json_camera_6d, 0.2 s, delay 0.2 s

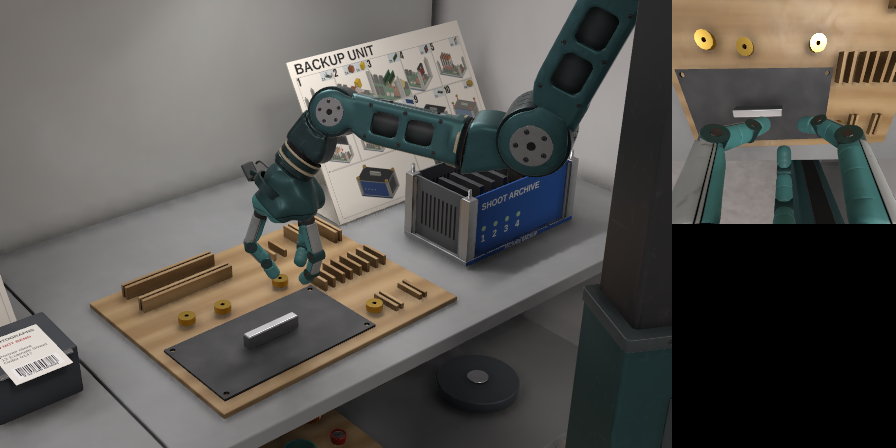R -61 61 1407, 3 87 49, 98 -11 14, 37, tips 0 -27 152, 23 13 152, -23 13 152. Base. Camera 816, -1 -89 -46
{"arm": {"position": [-0.061, 0.061, 1.407], "rotation": [-0.177, -0.476, 0.861, 0.984, -0.111, 0.140], "gripper": 0.037, "thumb": [0.000, -0.027, 0.152], "index": [0.023, 0.013, 0.152], "middle": [-0.023, 0.013, 0.152]}, "base": [0.000, 0.000, 0.000]}

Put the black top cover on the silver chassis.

{"arm": {"position": [-0.096, 0.110, 1.404], "rotation": [-0.187, -0.458, 0.869, 0.982, -0.090, 0.164], "gripper": 0.037, "thumb": [0.000, -0.027, 0.152], "index": [0.024, 0.013, 0.153], "middle": [-0.023, 0.013, 0.153]}, "base": [0.000, 0.000, 0.000]}
